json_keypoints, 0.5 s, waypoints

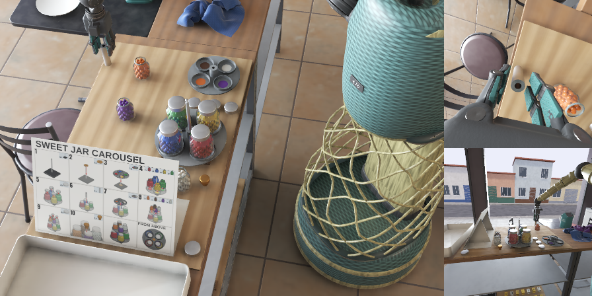R 734 -705 895, 1 0 -100, -74 67 0, 40. Base. Camera 1120 879 2388, -28 -53 -80, -87 50 -3
{"arm": {"points": [733.8, -705.5, 1014.8, 756.9, -725.4, 894.9, 712.1, -684.9, 894.8]}, "base": [0.0, 0.0, 0.000]}

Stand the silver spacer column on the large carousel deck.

{"arm": {"points": [733.9, -705.5, 1015.4, 745.5, -714.9, 895.4, 723.9, -695.0, 895.4]}, "base": [0.1, 0.1, 0.000]}
